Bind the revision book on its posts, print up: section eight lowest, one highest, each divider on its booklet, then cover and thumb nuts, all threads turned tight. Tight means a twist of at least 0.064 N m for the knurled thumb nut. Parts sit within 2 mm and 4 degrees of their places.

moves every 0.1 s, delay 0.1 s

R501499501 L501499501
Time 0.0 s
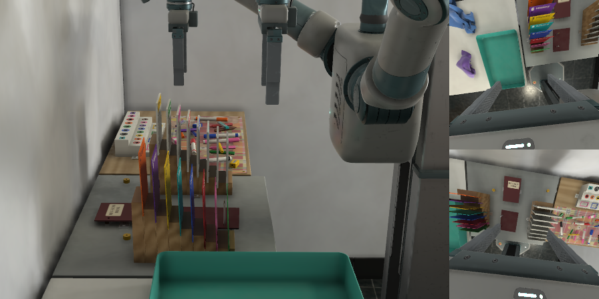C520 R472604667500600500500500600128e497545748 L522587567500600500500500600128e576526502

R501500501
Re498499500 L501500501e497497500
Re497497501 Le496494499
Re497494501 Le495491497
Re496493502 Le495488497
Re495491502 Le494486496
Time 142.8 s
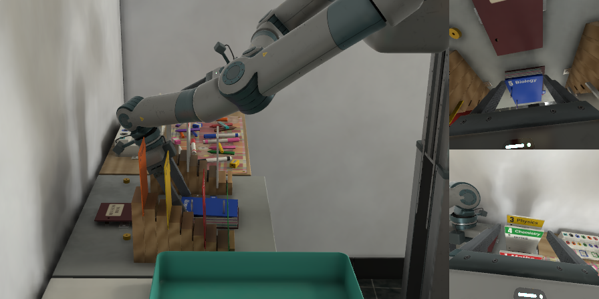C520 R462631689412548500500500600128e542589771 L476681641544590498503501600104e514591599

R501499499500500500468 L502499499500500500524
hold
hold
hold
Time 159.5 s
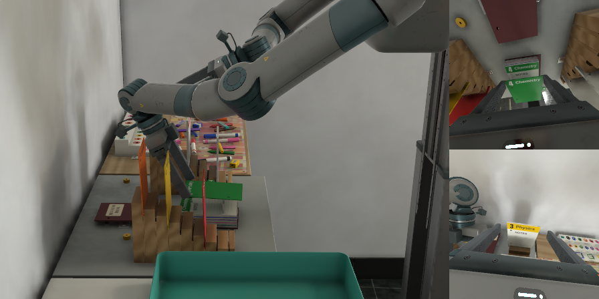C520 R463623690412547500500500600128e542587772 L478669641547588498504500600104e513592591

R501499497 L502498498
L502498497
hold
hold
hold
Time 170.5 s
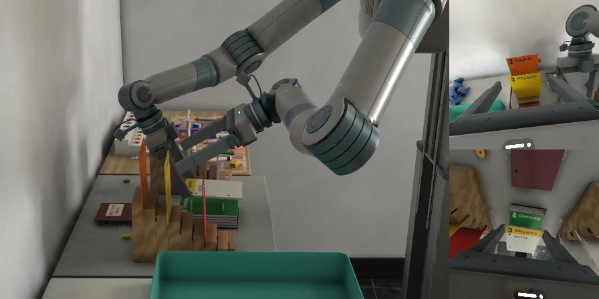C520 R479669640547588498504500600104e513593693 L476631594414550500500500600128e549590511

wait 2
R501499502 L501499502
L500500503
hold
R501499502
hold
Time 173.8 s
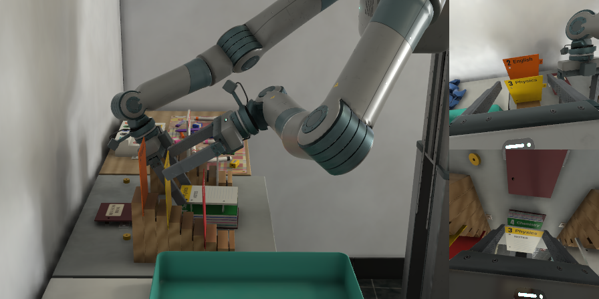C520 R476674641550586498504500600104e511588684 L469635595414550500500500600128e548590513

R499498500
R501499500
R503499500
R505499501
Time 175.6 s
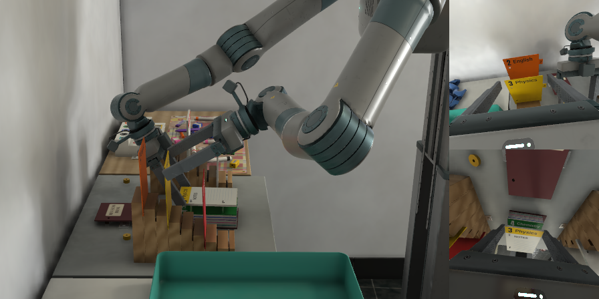C520 R475675641550586498504500600104e511588683 L469635594414550500500500600128e548590513

R503498502
hold
hold
hold
R502503501500500501500
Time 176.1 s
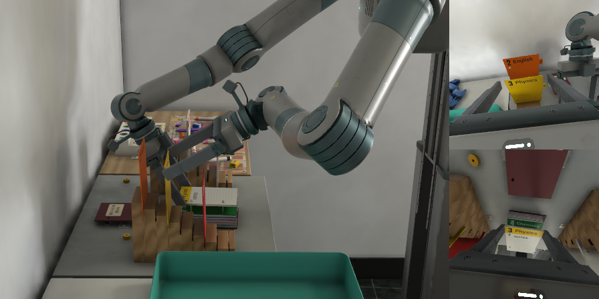C520 R476675641550587498505500600104e511588684 L469635594414550500500500600128e548590513

R502508501500500502500
R502510501500500503500
R502508501
R502505502
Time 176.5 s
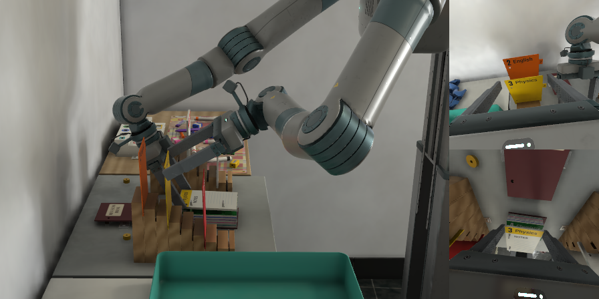C520 R476678641548588498505500600104e512589684 L469635594414550500500500600128e548590513

hold
hold
hold
R502498501499500501524 L501499501500500500468
hold
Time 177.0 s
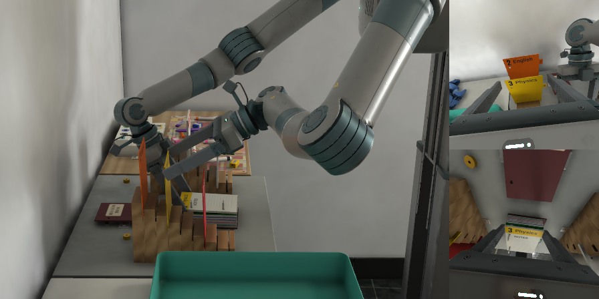C520 R476679641548588498505500600104e512590684 L469635594414550500500500600128e548590513

R502498501500500500500
hold
hold
R502499501
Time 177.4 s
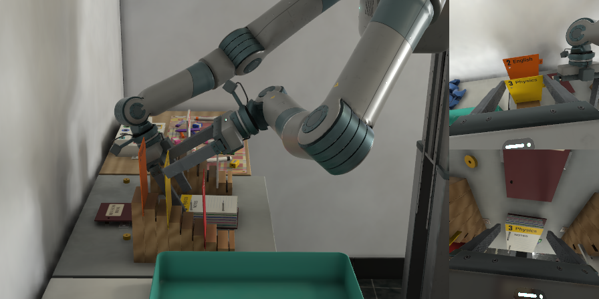C520 R476679641548588498505500600128e512590684 L469635594414550500500500600104e548590513

L501498501
R502497502 L501495501
R502494502 L501490501
R502482501500500501500 L501478501e493491497
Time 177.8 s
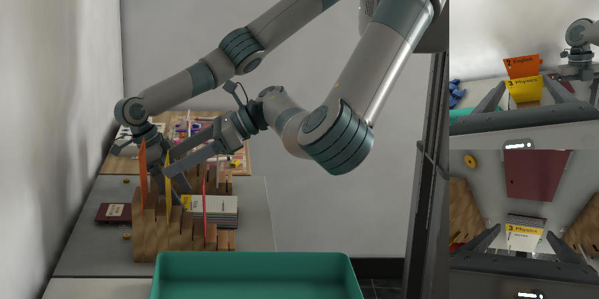C520 R476679641548588498505500600128e512590684 L469635594414551500500500600104e547590513

R502469501500500503500e498503527 L501469502e490488496
R504460501500500506500 L501468501e490488497
R506457502500500510500 L501472501e492490498
R509455502500500512500 L502478501e494493499
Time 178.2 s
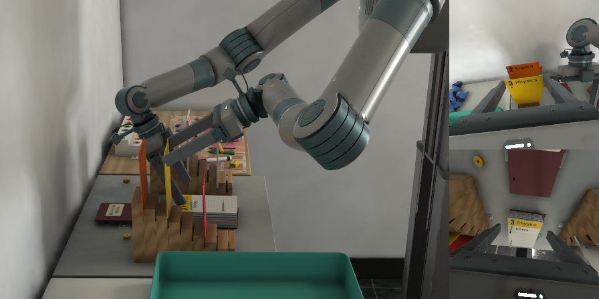C520 R476667641542591498505500600128e513593696 L469625594414551500500500600104e545586512

R514453501500499515500e500500545 L501485501e496495499
R520452501500499516500e494490547 Le497497500
R528454502500499518500e489481551 L501496501500500501500
R536457504500499519500e487474550
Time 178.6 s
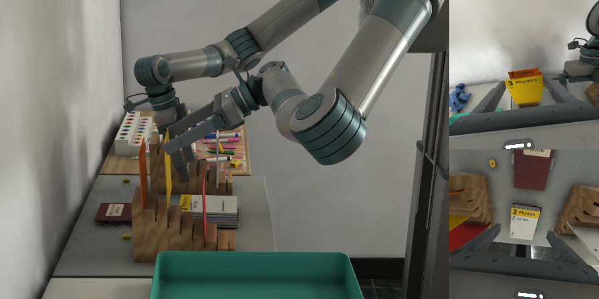C520 R480654641526597499504500600128e512591713 L469621594414550500500500600104e544585512

R542468513500499520500e493479549 L501498503
R545479524500499521500e504490549 L501499506
R543490538500500521500e516501552 L501499520
R539496550500500521500e524505557 L501499537
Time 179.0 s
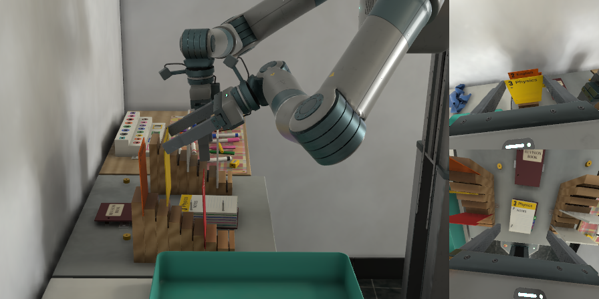C520 R495643647498600500503500600128e513587730 L469621596413550500500500600104e543586513

R530498558500500521500 L500500554500500497500
R521499562501499522500 L499502564499500494500e464522561
R513499562501499522500 L498504569499500488500e459516568
R507499561501499522500 L497508570500500482500e458509571
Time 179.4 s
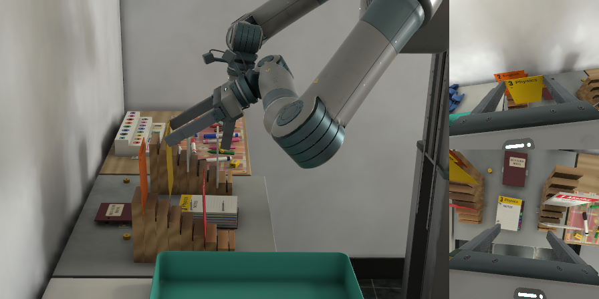C520 R502643664475597500502500600128e523588751 L469622613415553500500500600104e532594532

R503499557500499522500 L497511566500501478500e462504569
R502499551500499522500 L497513560500501476500e468500563
R501499541501500523500e545503541 L499515545500501475500e475497549
R501499530501500523500 L499517529501501475500
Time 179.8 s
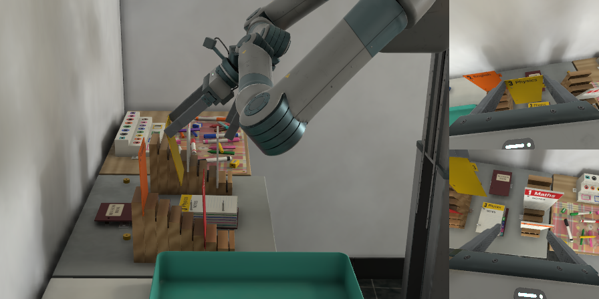C520 R503643683452588500501501600128e537586769 L467626634431572499500501600104e521594554

R501500518501500523500 L500519514501501475500
R501501509501499523500 L500521505501501476500
R501503502500499523500 L501523501500501476500
R501505500500499523500 L502525500500501476500
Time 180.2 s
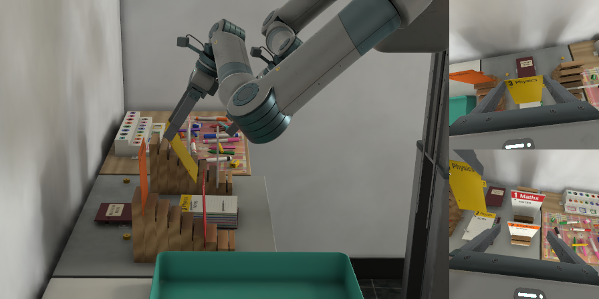C520 R503644690428570500501500600128e549591774 L467634640458591500501500600104e517593560

R501506500500500522500e521517497 L504526501500501475500
R501506499500499520500e517515496 L505527501500500475500
R501504498500499516500e511512496 L507529501500500476500
R502503498500499511500 L508530500500500476500
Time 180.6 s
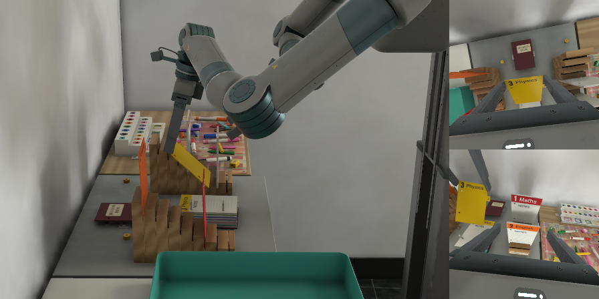C520 R503646690415553500500500600128e556597773 L468642640482598500502500600104e515592566

L510531500500501476500
L512532500500501476500
L514533500500501476500
L516534500499501476500
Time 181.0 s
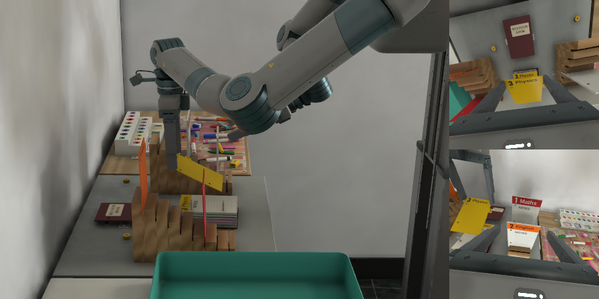C520 R504647690412547500500500600128e557598772 L471655641515599500503500600104e514593574

L517534500499501476500
L518533500499500477500
L517527500499500481500
L514520500500500487500
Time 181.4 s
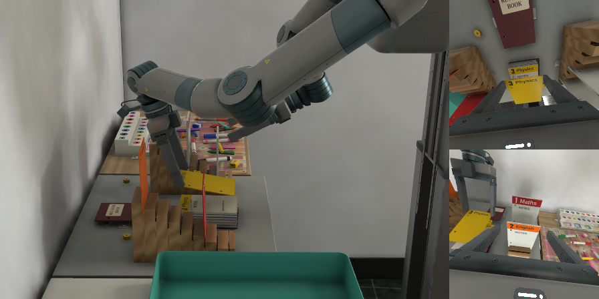C520 R504647690412547500500500600128e557598772 L476665641539592498504500600104e513592587

L509511499500500493500
L505505498500500497500
hold
hold
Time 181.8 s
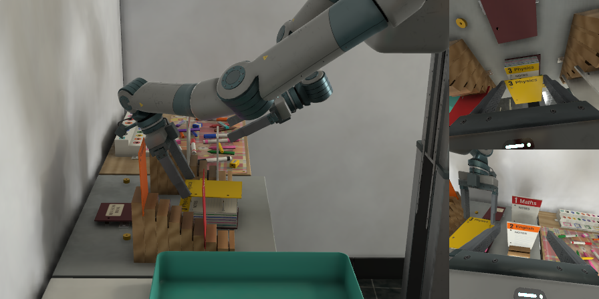C520 R504647690412547500500500600128e557598772 L479669641547588498504500600104e513591591

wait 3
R500499498
R499499497 L501498498
hold
hold
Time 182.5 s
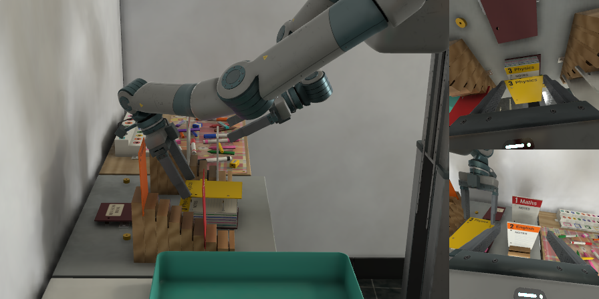C520 R503647690412547500500500600128e556598772 L478669641547588498504500600104e513591591

hold
L502499499
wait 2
R500501499 L500500499
R498502499 L498501499
R496503499 L496501499500500499500
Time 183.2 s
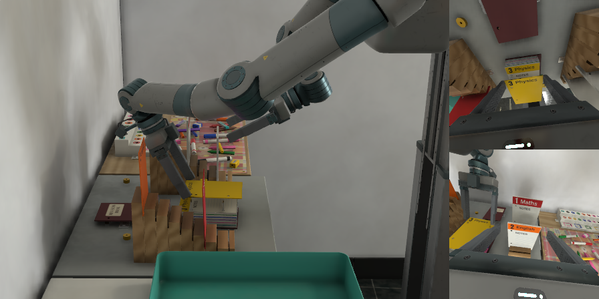C520 R503647689412547500500500600128e556598772 L478669641547588498504500600104e513591591

R495502499 L496501499
R495502500 L496501500
R495502500 L496501500
R495503499 L497502500
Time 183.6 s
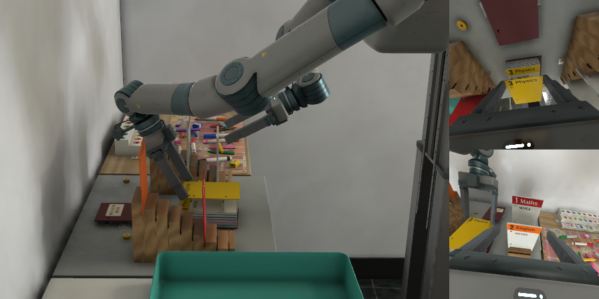C520 R501648690412547500500500600128e556598772 L477670641548588498504500600104e512589594

R495503499 L498504499
R495502499 L499505499
R495502499 L500506499
R495502499 L501505499
